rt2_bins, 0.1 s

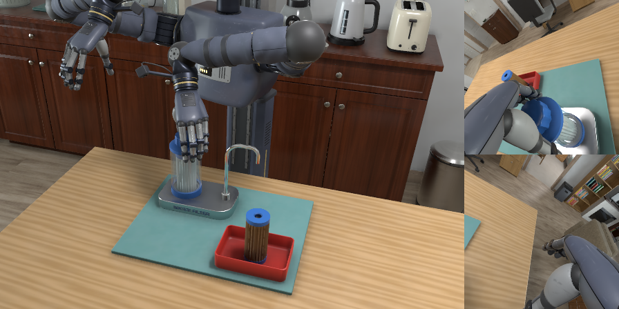R 510 -102 310, 0 0 -100, 100 0 0, 96, tips 15 -12 123, 21 106 124, 4 106 125, -13 107 122, -28 104 102. L 464 144 172, 1 -1 -100, -68 -73 0, 94, tips 15 7 124, 21 -101 126, 4 -102 125, -13 -102 122, -28 -101 104. Camera 1268 780 760, -73 -45 -51, -54 84 3

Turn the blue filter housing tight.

0 128 128 128 128 128 128 0 128 128 128 128 128 128 128 128 128 128 128 128 128 128 128 129 128 128 128 127 161 5 128 128 128 128 128 128 128 128 128 128 128 128 128 128 128
